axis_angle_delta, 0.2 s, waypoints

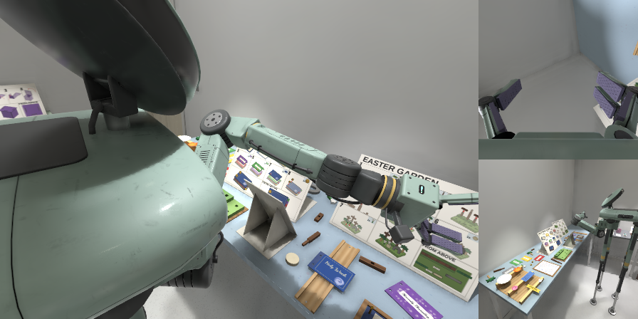R 616 -345 1173, 45 -88 -14, 29 30 -91, 120. Base. Camera 117 -322 1439, 53 71 -46, 81 -59 2

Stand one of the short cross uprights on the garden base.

position: 1.3 1.0 -3.5; rotation: 0.49 0.56 0.67 11.9; gripper: 12.0
